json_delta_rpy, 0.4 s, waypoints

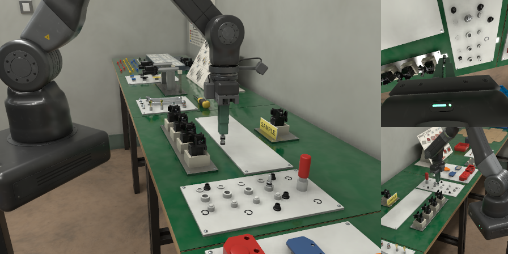R 273 -407 122, -4 -4 -100, -77 -63 5, 5. Base. Camera -393 -738 406, 79 50 -35, 54 -84 0

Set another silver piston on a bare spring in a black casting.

{"arm": {"position": {"x": 57.8, "y": 107.5, "z": 14.8}, "rotation": {"roll": -1.6, "pitch": 2.3, "yaw": 0.0}, "grip": 0.00}, "base": {"forward": -0.2, "left": -0.1, "turn_left": 0.0}}
